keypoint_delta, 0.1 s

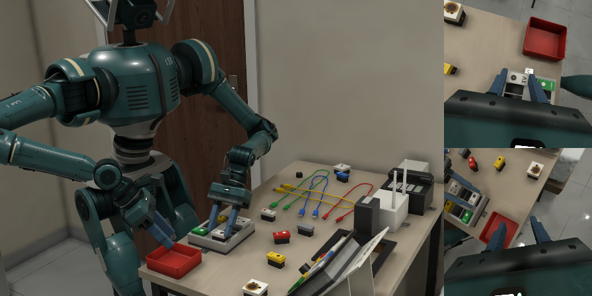R -159 563 1048, 57 82 5, 7 1 -100, 50. L -43 631 1197, -34 79 -50, -83 0 56, 43. Base. Camera 691, -2 32 95, 100 6 0

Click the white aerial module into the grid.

R500500500 L500504500508501495492501506 B500500500
